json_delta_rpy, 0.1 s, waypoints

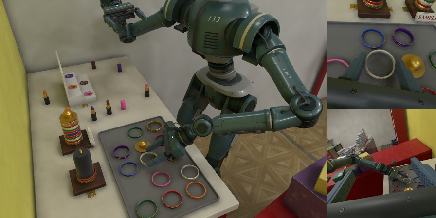R 398 -97 382, 15 99 -7, 99 -15 -8, 110. L 533 218 36, 69 -43 -58, -52 -85 1, 58. Base. Camera 890 762 703, -49 -65 -59, -80 60 0

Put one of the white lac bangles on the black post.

{"right": {"position": {"x": -0.3, "y": -0.2, "z": -0.1}}, "left": {"position": {"x": 36.5, "y": -15.9, "z": 56.6}, "rotation": {"roll": 0.1, "pitch": 0.0, "yaw": 0.5}, "grip": 0.51}, "base": {"forward": -0.4, "left": 0.1, "turn_left": 0.0}}
